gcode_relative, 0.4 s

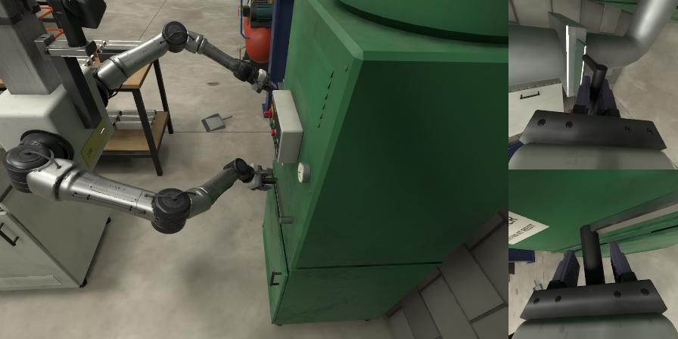R 707 -7 944, 74 23 -63, 0 -94 -34, 51. L 767 451 1131, 86 0 -50, -50 0 -86, 14. Base. Camera 581 -775 1771, 7 71 -70, 100 -5 4

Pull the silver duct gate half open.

T1 G91 G1 X-4.0 Y-1.6 Z3.0 A-0.2 B-0.3 C0.0 S51.4
T2 G91 G1 X-4.7 Y0.1 Z0.1 A0.0 B0.0 C0.0 S0.0
